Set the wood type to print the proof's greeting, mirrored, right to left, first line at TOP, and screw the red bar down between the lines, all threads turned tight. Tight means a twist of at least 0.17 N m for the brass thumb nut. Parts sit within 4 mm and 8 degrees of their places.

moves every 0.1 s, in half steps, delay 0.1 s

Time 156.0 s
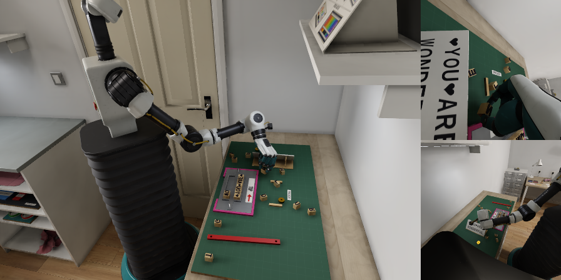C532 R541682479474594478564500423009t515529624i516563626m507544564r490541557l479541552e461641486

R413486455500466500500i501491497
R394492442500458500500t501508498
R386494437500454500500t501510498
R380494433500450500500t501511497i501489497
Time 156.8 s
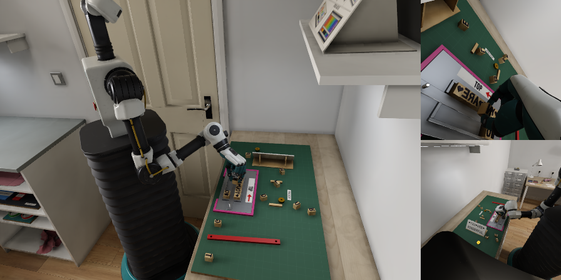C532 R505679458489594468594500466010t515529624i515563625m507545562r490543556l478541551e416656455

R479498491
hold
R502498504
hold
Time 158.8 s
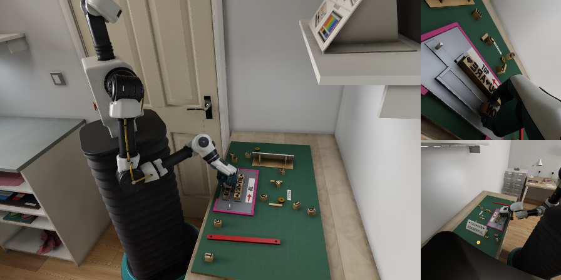C532 R499686453493594467597499477009t516530624i516564626m507545562r490543556l478541551e405654445

Rt500505499i500494498
Rt500499500i500499500
Rt500498500i500502500
Rt500496500i500504500
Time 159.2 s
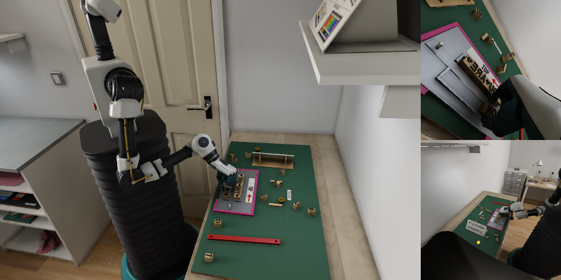C532 R498686453493594467597499477011t515529624i515566626m507545562r490543556l478541551e405654445

Rt500496500
Rt500498500i500502500
Rt500499500i500502500m500499502r500499502l500499501
Rm500499506r500499504l500499503
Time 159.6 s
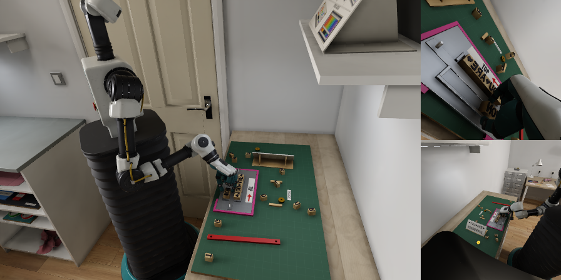C532 R498686453492594467597500477016t515526624i515569626m507545562r490543556l478541551e405654445

R502492502t500499501l501498506
R502484502m500500506r500499506
R506474502500498500500t500499500i500499499m499500506l500500503
R510466499500496500500i500499500m499500505r500499505l500500503
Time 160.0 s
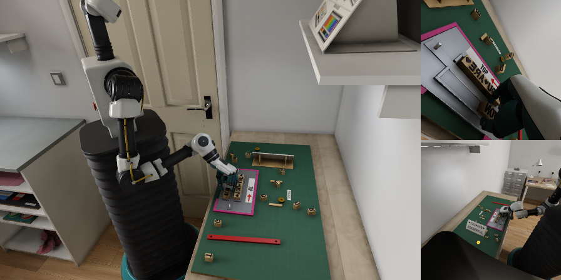C532 R498685453493594467597499477017t515525625i515570626m507544569r490541562l479539556e405654445

R538468492500484500500r500500502l500500502
R577478479498466500500m500500502r500500502
R616488467498448500500l500500501
R636494460500438500500
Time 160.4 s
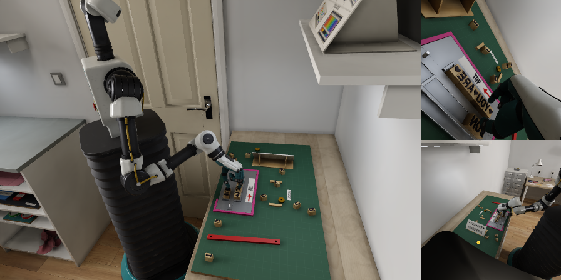C532 R508680450498594465600499492017t515524624i515570626m506543574r490541565l478539559e413652437

R628496462500442500500
R606496469500452500500
R569494482500468500500
R534494494
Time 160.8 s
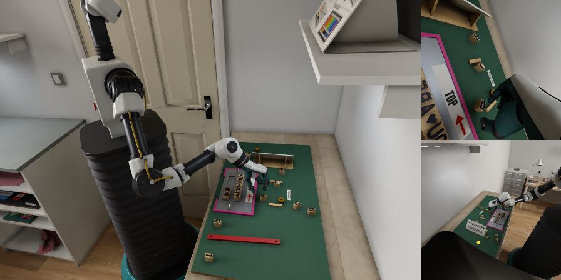C532 R531680443509594466596501526017t515524624i515570626m506543574r490541566l478539559e431639417

hold
R498498502
hold
hold
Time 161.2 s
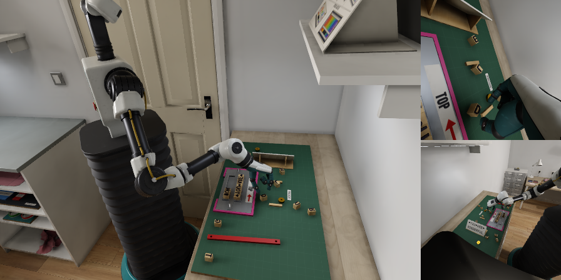C532 R534679442510594467595500530017t515524624i515570626m506543574r490541566l478539559e434636415

hold
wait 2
R500498504
R500500504
hold
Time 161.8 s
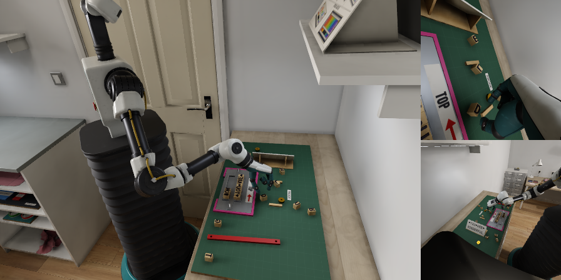C532 R534679442510594467595500530017t515524624i515570626m506543574r490541566l478539559e434636415

R500498504
hold
hold
R498506502
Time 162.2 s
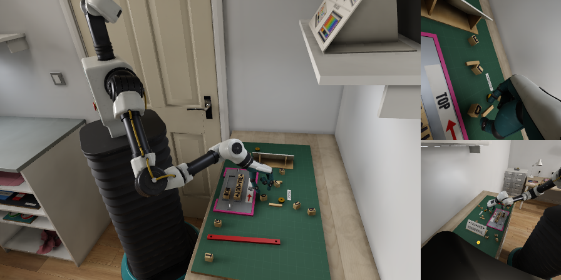C532 R534680442510594467595500530017t515524624i515570626m506543574r490541566l478539559e434637415

R498516502
R498526502502500500500
R500530502
R500530502
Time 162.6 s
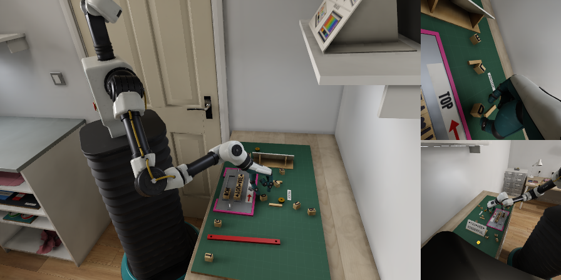C532 R534683443510594467595500530017t515524624i515570626m506543574r490541566l478539559e433638417

R500524502
hold
R500502502
hold
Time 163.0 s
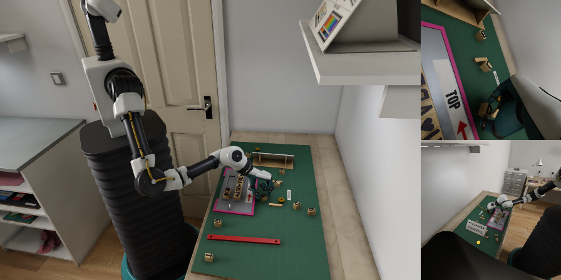C532 R534688443510594468595500530017t515524624i515570626m506543574r490541566l478539559e432641420

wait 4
R500496500
hold
hold
hold
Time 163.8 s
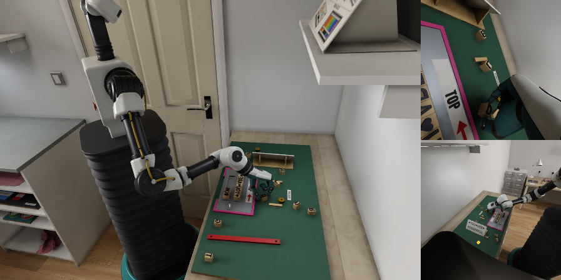C532 R534688442510594468595500530017t515524624i515570626m506543574r490541566l478539559e432641419

Rt500504500i500493499
hold
Ri500494500
Rt500503500
Ri500498499
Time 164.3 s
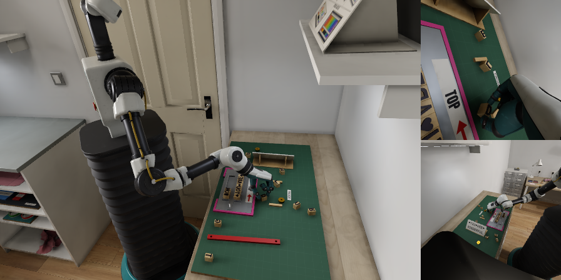C532 R534688442510594468595500530012t515527624i515565625m506543574r490541566l478539559e432641419

Rt500506499i501493498m500500498r500500498l501500499
Rt501510497i502489496m500500497r500500497l501500497
Ri502490497m500500497
Rt501512497i502489497m500500497r500500497l501500497
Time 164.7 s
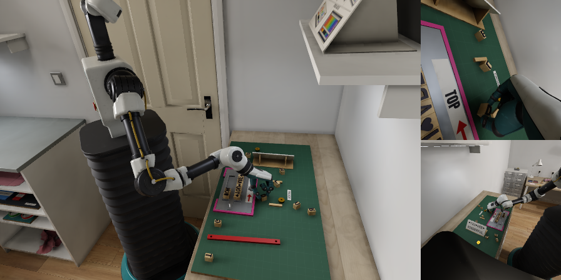C532 R534688442510594468595500530010t515528624i516563625m506543572r490541564l479539558e432641419

Ri501490497m500500497r500500497l501501498
Rm500500497l501501498
Rm500500497r500500497l500500498
hold
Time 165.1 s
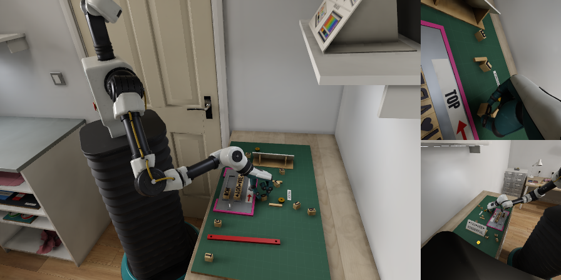C532 R534688442510594468595500530009t515529624i516563625m506543569r490541561l479540555e432641419

Rt501511497m500500497r500501497l500500498
R498496502
R498484502m500500497l500501498
R498472502m500501498r499501498
R500458504500498500500
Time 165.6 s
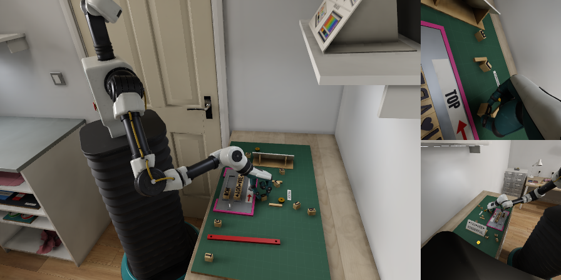C532 R534687442510594468595500530009t515529624i515563625m506544565r490541558l479540552e432640419

R498454506500496500500
R497462512498484500500
R495478522500472500500
R496490538500454500500
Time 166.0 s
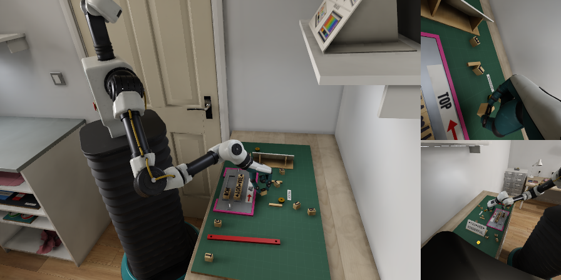C532 R534680443512594468594500534010t515529624i515563625m506544563r490542556l478541551e434636414

R497494552500438500500
R496496566500420500500
R496498572500408500500
R494496570500404500500
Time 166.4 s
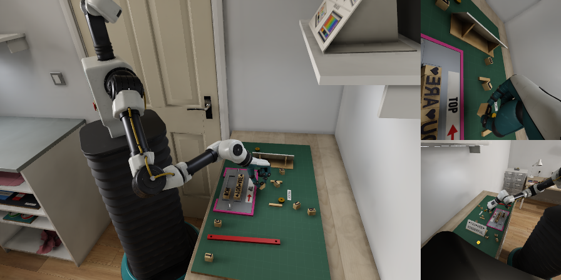C532 R533679452523594474574500567010t515529624i515563625m506544563r490542556l478541551e435631410

R492496563500404500500
R483496553500404500500
R475498542500404502500
R462498528500400502500
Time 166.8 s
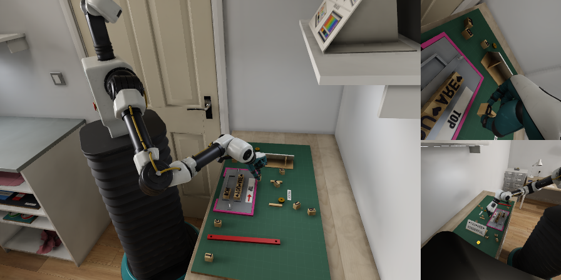C532 R532679465534594492521501598010t515529624i515563625m506544563r490542556l478541551e442627408

R451496513500396502500
R438496498500396502500
R427496482500394502500
R420496471500398502500
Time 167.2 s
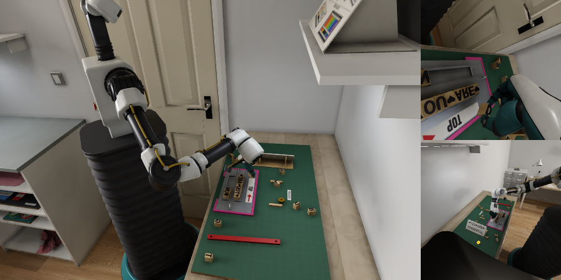C532 R523679469531594514456501590010t515529624i515563625m506544563r490542556l478541551e449625410

R418496463500404502500
R423496461500418502500
R431498460498432502500
R448498467498452502500
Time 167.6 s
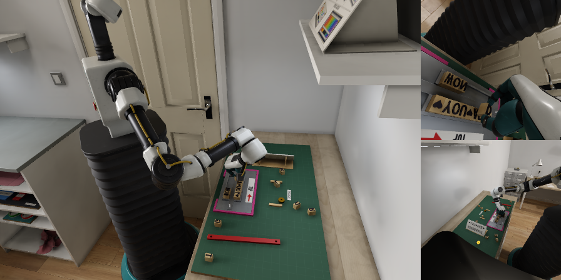C532 R508678463517594531412501547010t515529624i515563625m506544563r490542556l478541551e451623409

R465498478498468502500
R481496489498484502500
hold
hold
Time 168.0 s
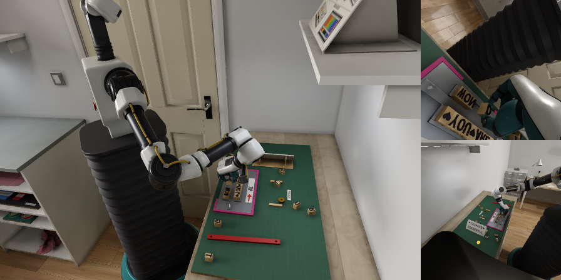C532 R500678458509594533403501524010t515529624i515563625m506544563r490542556l478541551e450622407

hold
R498500500
R498502498
R498502498
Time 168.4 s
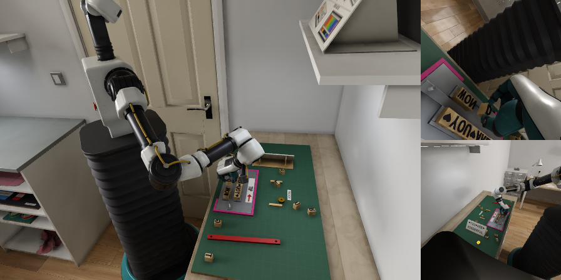C532 R500678458508594533403500524010t515529624i515563625m506544563r490542556l478541551e450622408

R498502498500502500500
R498510500
R498518500
R498524502
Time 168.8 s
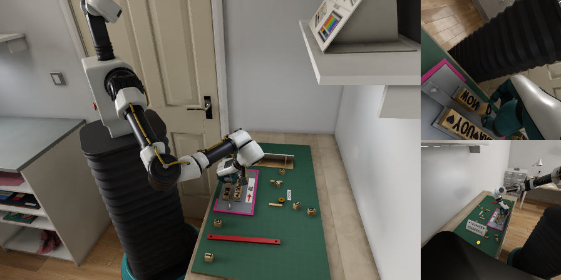C532 R500680457508594533403500525010t515529624i515563625m506544563r490542556l478541551e449622407

R498524500
R498516500
R500508500
R496502502
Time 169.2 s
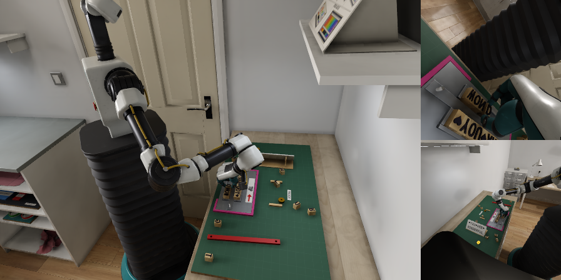C532 R500685457508594533403500525010t515529624i515563625m506544563r490542556l478541551e448626410

R492500502
R492502502
R496504500
hold
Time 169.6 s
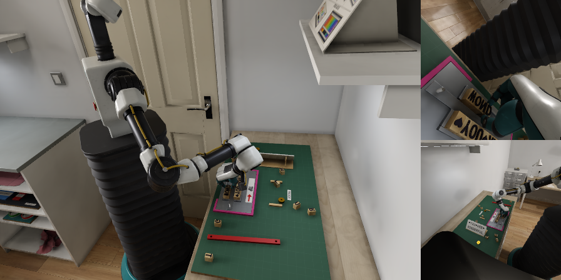C532 R499685457509594533403500525010t515528624i515562625m506544563r490542556l478541551e448626410

R496500498
hold
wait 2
R498498502500500500500
hold
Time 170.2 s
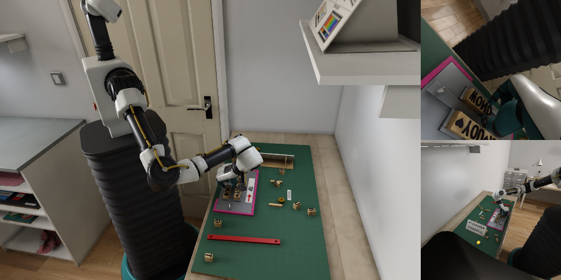C532 R499686457509594533403501525010t515528624i515562625m506544563r490542556l478541551e448626410

hold
R498498500
R498496502
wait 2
R498498502
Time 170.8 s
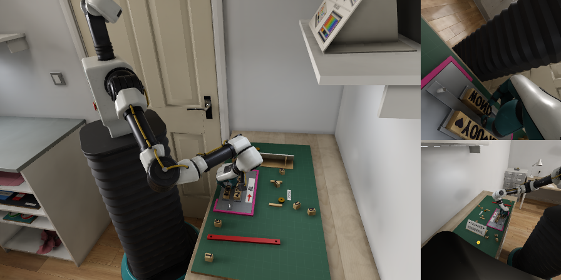C532 R499685456509594533403500525010t515528624i515562625m506544563r490542556l478541551e448626409

Rt501508498i501494498m500500499r500501500l500501500
Rt500502500i500498500m500500499l500501500
Rt500499500i500501500m500500501r500499500l500499500
Rt500497500i500503500m500500501r500499500l500499500
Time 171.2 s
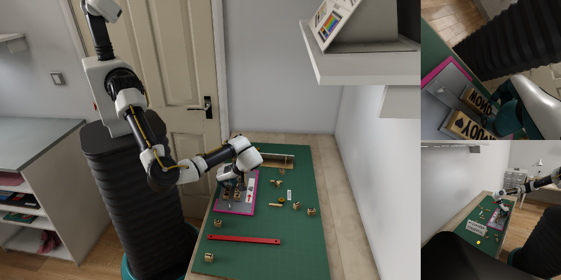C532 R499686457509594533403500525011t515528624i515563625m506544563r490542556l478542551e448626410

Rt500497500i500503500
Ri500503500
Ri500502500m500500501r500500501l501500501
Ri500503500m500499505r500499504l501500503
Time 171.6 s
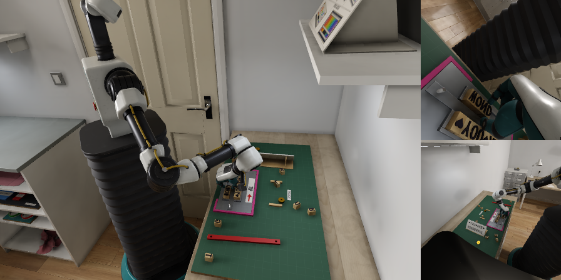C532 R499686457509594533403500525016t515524624i515566625m506544564r490541556l478541551e447626410

R500496502m500500506l501499503
R500488502m500500506r500499507l501499506
R500480500i500501500m500500505
R502470502500502500500m500499504r500500504
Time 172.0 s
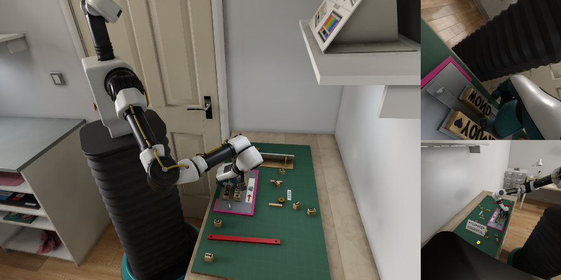C532 R499685457509594533403500525018t515524624i515569625m507544570r490540563l479539556e448625409

R510468505500506500500m500500502r500500502l500500502
R533472516500518500500m500500502
R560482526500532500500r500500501
R595492540500548500500
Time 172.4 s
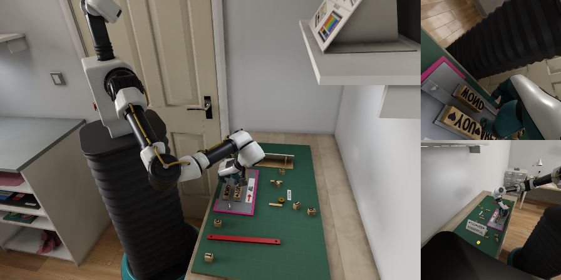C532 R503680458511594532405500532018t515524624i515570625m507543574r490540565l479539559e450622408

R619498549500560500500
R634498556500568500500
R638498558500572500500
R638498560500572498500
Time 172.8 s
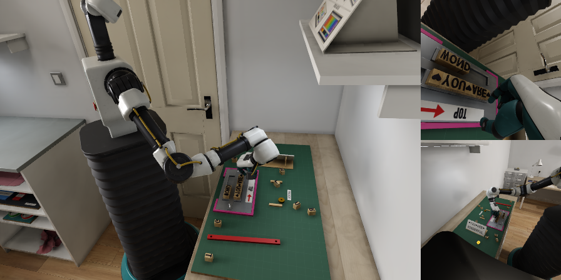C532 R526680467522594526425500566018t515524624i515570625m507543574r490540566l479539559e458630421

R636498558500572498500
R628496554500568498500
R613496547498560498500
R582496535498544498500
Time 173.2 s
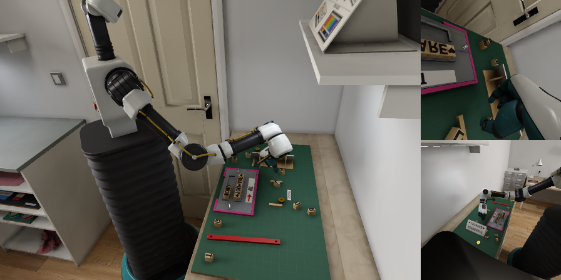C532 R552680477530594514461499592018t515524624i515570625m507543574r490540566l479539559e470632440

R553496523498530496500
R525496509
hold
hold
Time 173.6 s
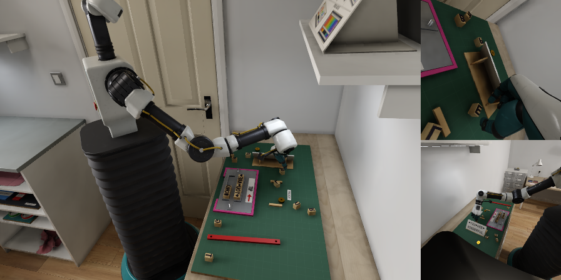C532 R562680481533594507478500598018t515524624i515570625m507543574r490540566l479539559e475630450

hold
hold
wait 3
R494496500
hold
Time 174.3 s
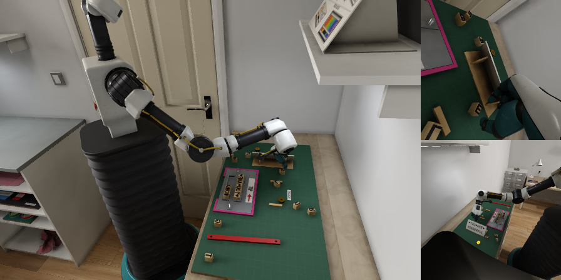C532 R562680481533594507478500598018t515524624i515570625m507543574r490540566l479539559e475630450

hold
hold
R498504502500502500500
R498514502
R496526504502502500500
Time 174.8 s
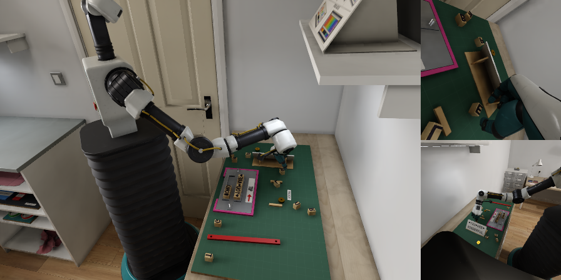C532 R562680481533594507478500598018t515524624i515570625m507543574r490540566l479539559e475630450

R496530504
R496528502
R496520502
R496510502
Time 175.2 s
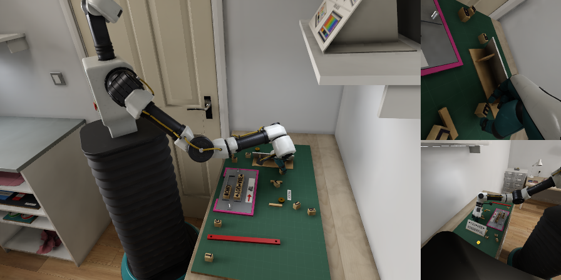C532 R562686481533594508479499598018t515524624i515570625m507543574r490540566l479539559e475630452

hold
hold
hold
Rt500505500i499497500
hold
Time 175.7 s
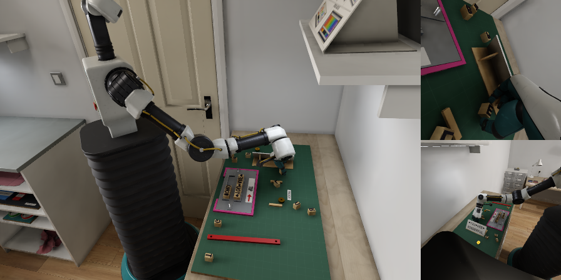C532 R561688481533594508479499598018t515524624i515570625m507543574r490540566l479539559e475630452

Rt500505500i500496500
Rt500504500i500496500
Ri500496500
Rt500501500i500499500
Rt501505498i501495498m500500499r500500499l500500499
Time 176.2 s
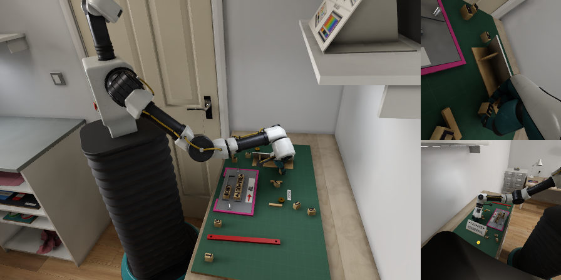C532 R561688481533594508479499598010t515529625i515566626m507543574r490540566l479539559e475630452

Rt501510497i502491497m500500497r500500497l500500497
Rt501511497i502490497l501500497
Rm500500497r500500497
Rm500500497r500500497l501501498
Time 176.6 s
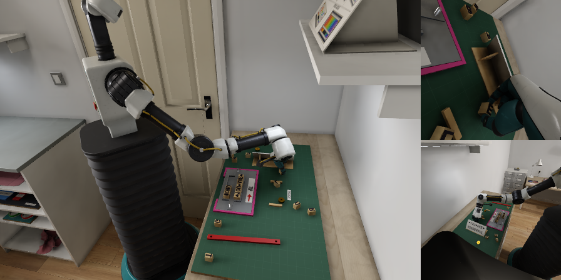C532 R561688481533594508479499598009t515530624i516565625m507543571r490540563l479539556e475630452

Rm500500497l501501498
Rm500500497r500500497l500500498
Rm500500497r500500497l500500498
R498490500
R498480500m500500497r500501498l500501498
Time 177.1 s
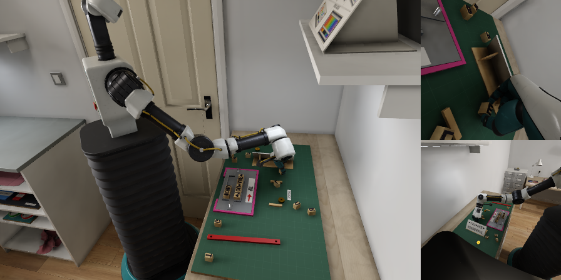C532 R561688481533594508479499598009t515530624i516565625m507544567r490540559l479540553e475630452

R496466500
R492456500
R478456495500492500500m500501498r500501499l500501499
R457466487498478500500
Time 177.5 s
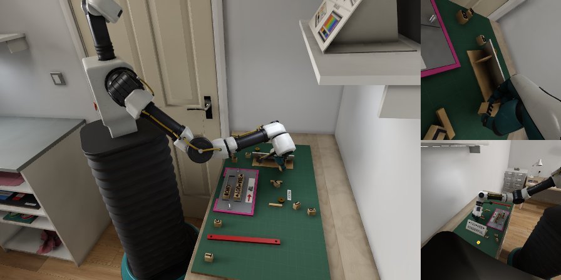C532 R561682481534594508479499598009t515530624i516565625m507544564r490541558l478541552e474631450

R426480474498460500500
R396488464500444500500m500501499r499501499
R375494458500434502500
R363496452500428502500
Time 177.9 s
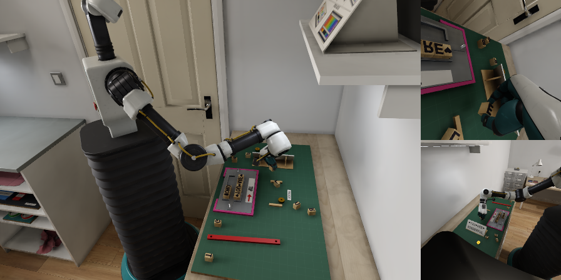C532 R546679476531594516453501588009t515530624i516565625m507545563r490542556l478542551e469632440

R361496454500426502500
R361496452500424502500
R367496456500428502500
R375496460500434502500
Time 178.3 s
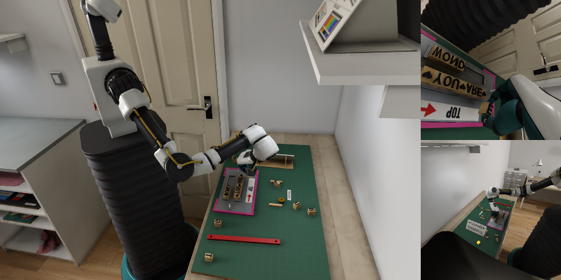C532 R520678467520594528417501556010t515530624i516565625m507545562r490542556l478542551e458631423

R398496468500444502500
R426496476500460502500
R459498488500476502500
R482498495
